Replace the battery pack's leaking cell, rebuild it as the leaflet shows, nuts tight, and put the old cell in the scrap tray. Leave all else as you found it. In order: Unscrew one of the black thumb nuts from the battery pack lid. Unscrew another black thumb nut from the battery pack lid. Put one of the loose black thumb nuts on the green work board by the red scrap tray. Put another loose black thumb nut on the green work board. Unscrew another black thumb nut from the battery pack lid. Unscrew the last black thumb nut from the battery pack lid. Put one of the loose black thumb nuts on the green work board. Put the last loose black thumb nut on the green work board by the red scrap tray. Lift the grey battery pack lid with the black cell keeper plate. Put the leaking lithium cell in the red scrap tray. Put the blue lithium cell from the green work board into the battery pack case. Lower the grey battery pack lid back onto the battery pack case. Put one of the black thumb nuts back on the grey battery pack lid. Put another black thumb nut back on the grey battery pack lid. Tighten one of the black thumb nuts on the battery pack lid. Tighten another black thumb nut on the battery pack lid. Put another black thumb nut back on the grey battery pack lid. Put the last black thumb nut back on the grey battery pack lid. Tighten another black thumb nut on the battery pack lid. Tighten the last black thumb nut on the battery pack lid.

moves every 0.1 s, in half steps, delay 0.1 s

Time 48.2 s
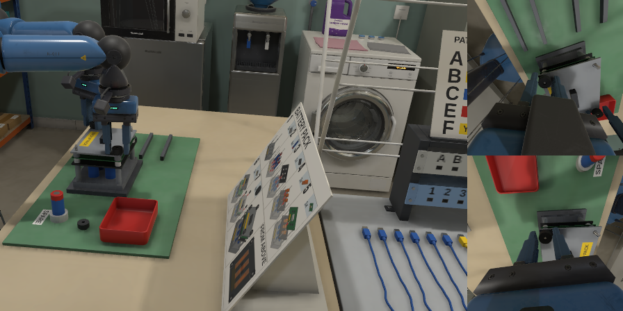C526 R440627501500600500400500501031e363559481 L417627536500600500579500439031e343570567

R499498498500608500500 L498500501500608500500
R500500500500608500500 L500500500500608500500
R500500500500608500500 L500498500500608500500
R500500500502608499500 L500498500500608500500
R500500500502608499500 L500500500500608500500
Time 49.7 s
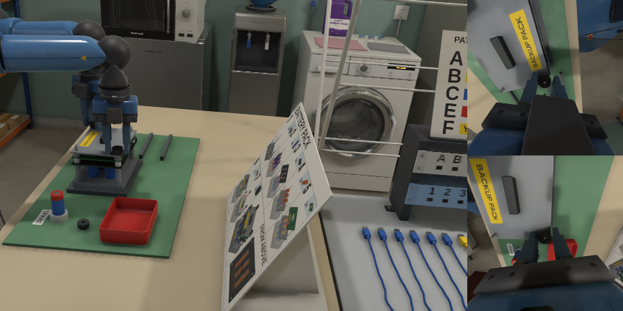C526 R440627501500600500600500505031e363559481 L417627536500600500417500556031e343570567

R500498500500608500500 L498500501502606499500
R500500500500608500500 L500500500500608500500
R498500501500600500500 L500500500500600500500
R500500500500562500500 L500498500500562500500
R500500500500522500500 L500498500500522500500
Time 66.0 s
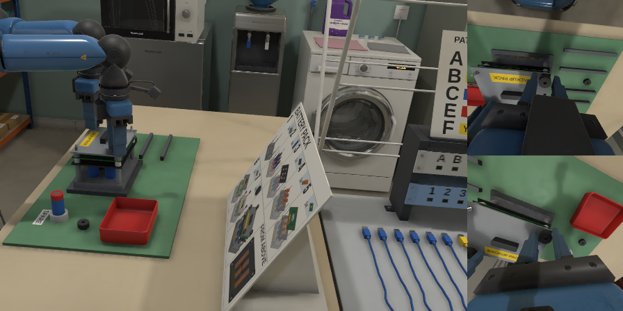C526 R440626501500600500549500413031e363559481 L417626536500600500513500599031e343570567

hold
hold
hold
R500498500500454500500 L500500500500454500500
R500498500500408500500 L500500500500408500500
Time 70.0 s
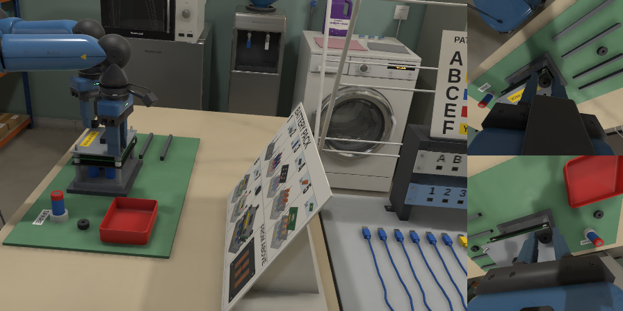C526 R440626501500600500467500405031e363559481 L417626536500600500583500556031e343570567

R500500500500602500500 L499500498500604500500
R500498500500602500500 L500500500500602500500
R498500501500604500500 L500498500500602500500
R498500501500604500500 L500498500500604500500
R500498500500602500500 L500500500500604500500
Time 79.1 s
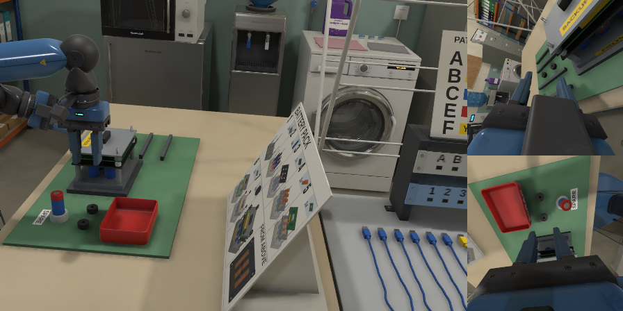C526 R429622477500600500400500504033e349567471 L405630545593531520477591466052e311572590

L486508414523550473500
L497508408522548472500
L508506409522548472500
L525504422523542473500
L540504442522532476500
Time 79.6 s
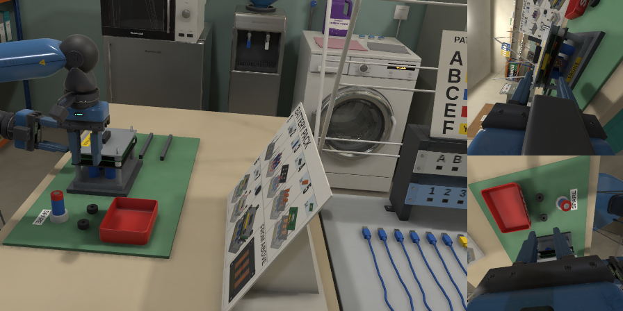C526 R429622477500600500400500504033e349567471 L405631521598505481494600494052e317573581

L546502472515506487500
L543502496505482496500
L539500504500474500500
L535500505500474500500
L525498504500482500500
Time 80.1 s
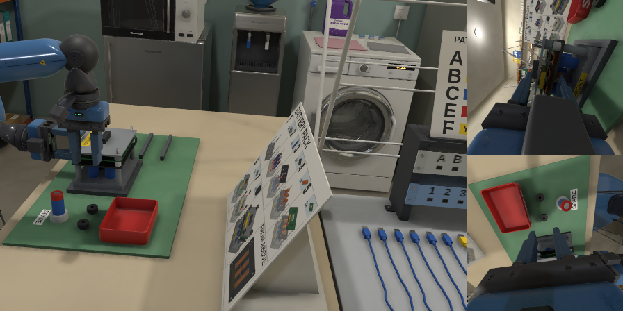C526 R429622477500600500400500504033e349567471 L417632519600499492501600500052e327573567

L515498501501492502500
L507500502501496502500
hold
hold
hold
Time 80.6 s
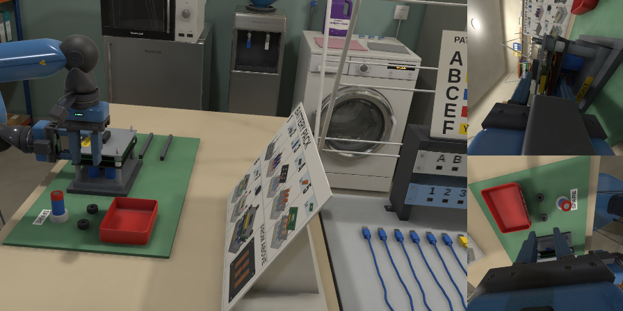C526 R429622477500600500400500504033e349567471 L419632519600500496500600500052e328573565

L500500500
hold
L500502500
hold
hold
hold
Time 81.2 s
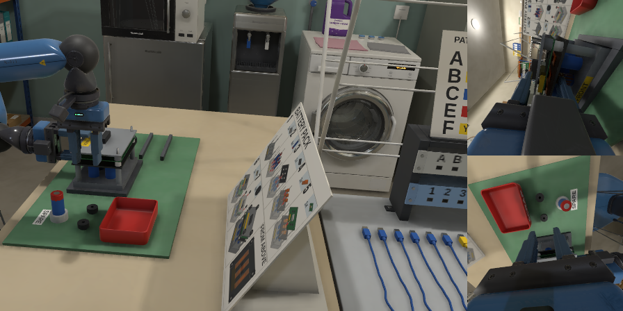C526 R429622477500600500400500504033e349567471 L419632519600500496500600500052e329573564

L500500500500500500460
L500500500500500500460
L500498500500500500460
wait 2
L500500500500500500460
L500500500500500500465
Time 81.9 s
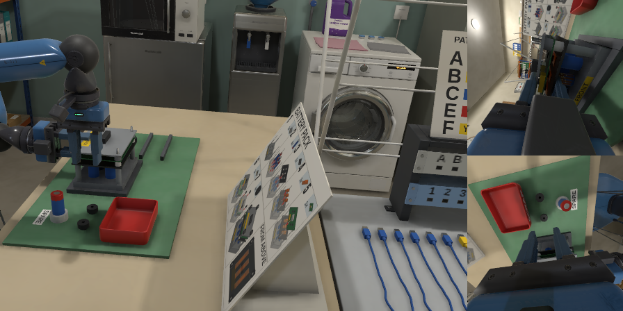C526 R429622477500600500400500504033e349567471 L419632519600500496500600500034e329573564

hold
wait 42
L500492500
L498478501
L498464501499500498500
L498458501
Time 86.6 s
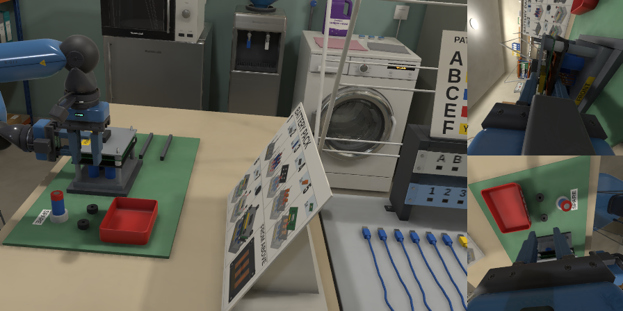C526 R429622477500600500400500504033e349567471 L419629519600502496499600500034e326573569

L500456500
L500456500
L499458504
L500458513
R499498509 L500466538499496498500
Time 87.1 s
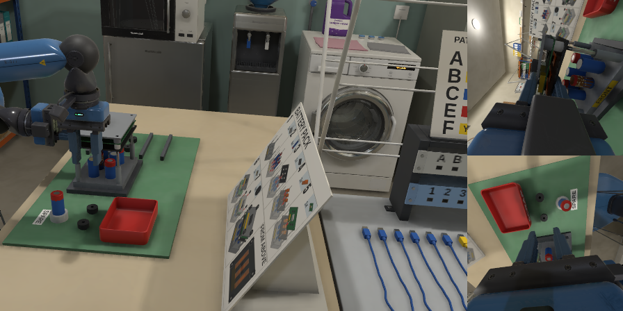C526 R429622477500600500400500504033e349567471 L419618519600501496499600500034e320574577

R498498526 L501482571499492498500
R499498547 L502494594501488496500
R499500566 L503496604501488496500
R499500580 L503498604499488498500
R499498587 L501498605499488498500
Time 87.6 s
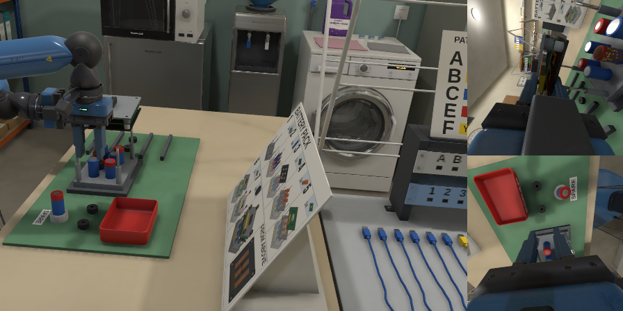C526 R429622486500600500400500504033e350567474 L420615539600500503500600500034e312573584

R497498587 L500498601499488498500
R497500587 L500498597501488497500
R497498587 L502496583501490497500
R497498585 L500498563499492498500
R498500577 L501498540499494498500
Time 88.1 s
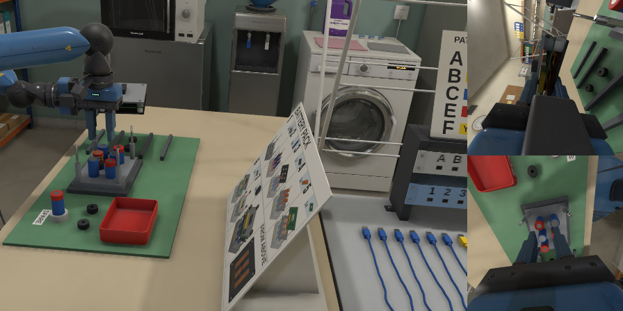C526 R429622513500600499400500504033e355563485 L421615567599501514499600500034e300571584

R499500561 L501498523
R499498542 L499496511
R497498524
R498498513
R500500506
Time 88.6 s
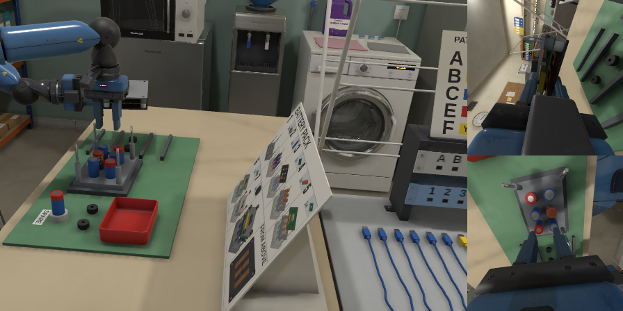C526 R429622526500600500400500504033e357561490 L421615572599501515499600500034e299571583

R499500503
hold
hold
hold
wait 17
R487520481
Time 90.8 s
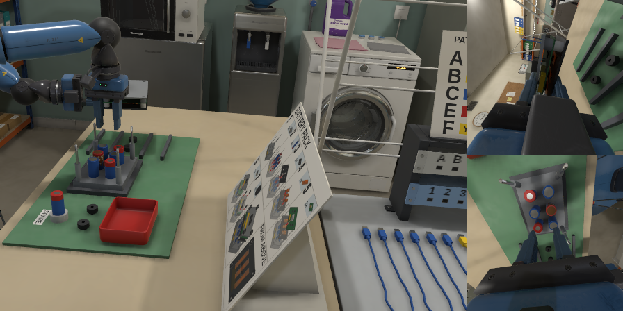C526 R429622526500600500400500504033e357561490 L421615572599501515499600500034e299571583

R473544465
R473556463
R480558471
R488554483
R494542494
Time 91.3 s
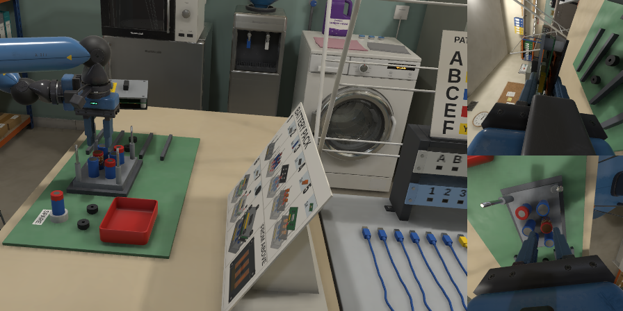C526 R424634519500600500400500504033e352564486 L421615572599501515500600500034e299571583

R497526499
R500514500
hold
R500500500
R500500500500500500467
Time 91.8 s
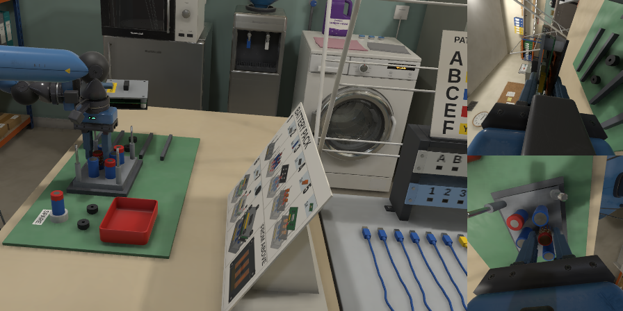C526 R423641519500600500400500504033e352564486 L421615572599501515499600500034e299571583

hold
R498498501 L500498500
hold
hold
hold
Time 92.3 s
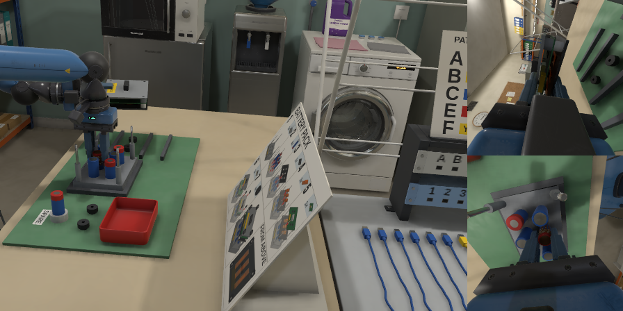C526 R423641519500600500400500504025e352564486 L421615572599501515500600500034e299571583

hold
hold
hold
hold
hold
R499496498
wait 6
R500496500
R500478500
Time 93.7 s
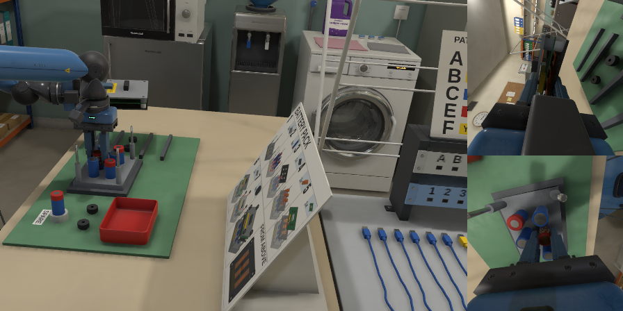C526 R423640518500600500400500504025e352564486 L421615572599501515499600500034e299571583

R500456500
R498442501
R497436499
R501438489
R504446473
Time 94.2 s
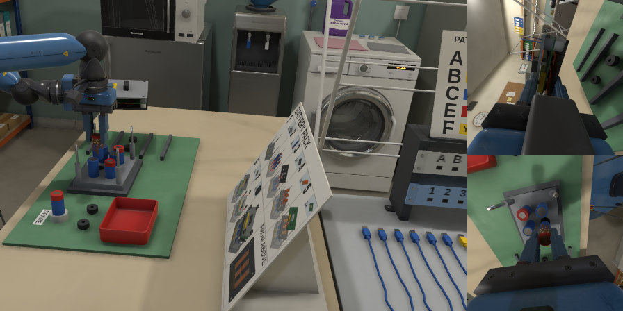C526 R423625518500600500400500504025e350565484 L421615572599501515500600500034e299571583

R508466442
R515488413
R522502400
R528506400
R541510408
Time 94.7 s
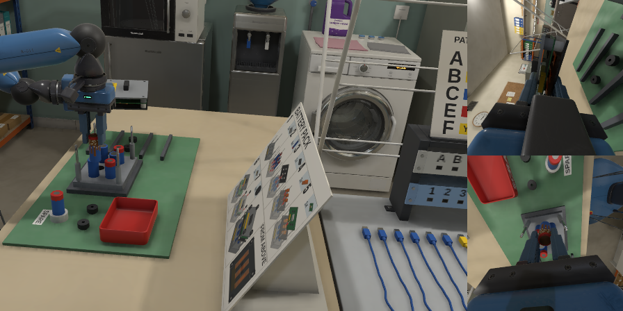C526 R427622498500600500400500504025e350566478 L421615572599501515500600500034e299571583

R555516417
R563520424
R568522431
R561520442
R549516452
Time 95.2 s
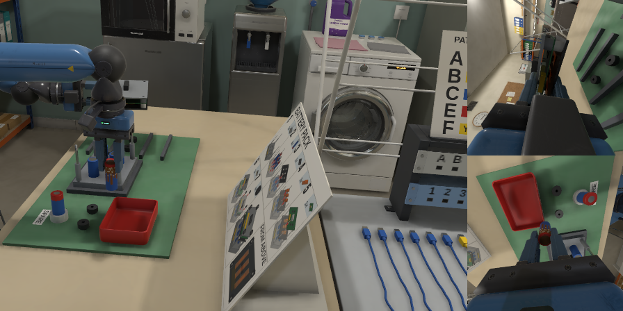C526 R443627477499600500400499504025e362561472 L421615572599501515499600500034e299571583

R534508468
R518502484
R508500491
R505500496
hold
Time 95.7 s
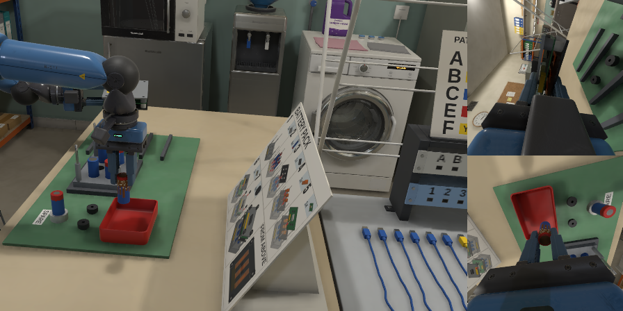C526 R450629470500600500400500504025e371555469 L421615572599501515500600500034e299571583

hold
hold
hold
hold
hold
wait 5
